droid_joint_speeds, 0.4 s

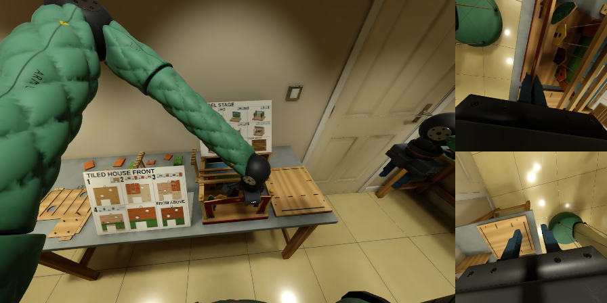R joints 87 107 -87 129 -90 89 112, 435 -622 292, 0 0 -100, -100 0 0, 40. L joints 115 4 -123 130 -99 56 34, 468 -118 193, 17 0 -98, 98 0 17, 3. Torso joints 758. Base. Camera 144 -16 722, 76 -7 -65, -9 -100 0

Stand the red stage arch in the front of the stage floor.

[0.00, 0.00, 0.00, 0.00, 0.00, 0.00, 0.00, 0.64, -0.01, 0.00, -0.01, 0.01, -0.03, 0.00, 0.02, 1.00, 0.000, 0.000, 0.000, 0.000]
